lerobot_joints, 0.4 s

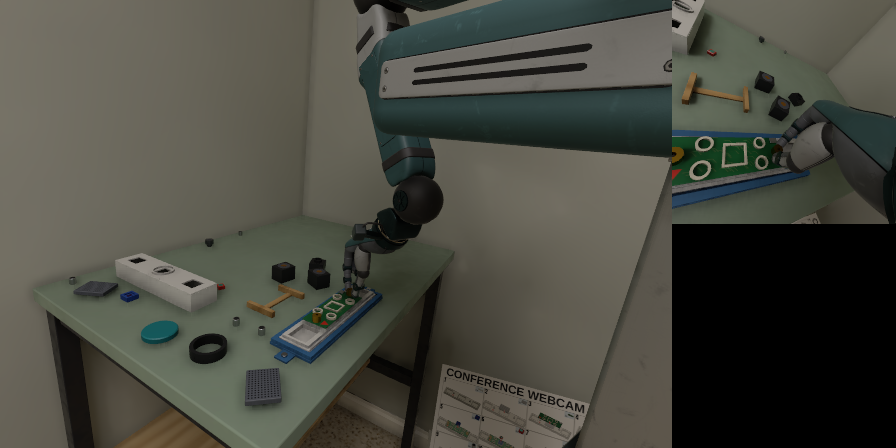R joints 3 76 135 -69 12, 371 6 839, 4 12 -99, 98 -21 1, 1, tips 11 36 124, 16 59 125, 6 44 69. Torso joints 837. Base. Camera -107 387 1133, 79 -55 -26, -55 -83 8
{"j1.pos": 2.8, "j2.pos": 76.1, "j3.pos": 134.7, "j4.pos": -69.2, "j5.pos": 11.8, "grip.pos": 1, "thumb_x.pos": 11.1, "thumb_y.pos": 35.7, "thumb_z.pos": 123.9, "index_x.pos": 15.8, "index_y.pos": 58.8, "index_z.pos": 124.7, "middle_x.pos": 6.1, "middle_y.pos": 43.8, "middle_z.pos": 69.1, "t1.pos": 837.2, "forward.pos": 0.0, "left.pos": 0.0, "turn_left.pos": 0.0}

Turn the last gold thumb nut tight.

{"j1.pos": 5.5, "j2.pos": 84.1, "j3.pos": 133.7, "j4.pos": -82.7, "j5.pos": 41.2, "grip.pos": 0, "thumb_x.pos": 18.3, "thumb_y.pos": 48.0, "thumb_z.pos": 119.9, "index_x.pos": 17.8, "index_y.pos": 48.6, "index_z.pos": 121.5, "middle_x.pos": 6.1, "middle_y.pos": 43.9, "middle_z.pos": 65.3, "t1.pos": 837.4, "forward.pos": 0.1, "left.pos": 0.0, "turn_left.pos": 0.0}
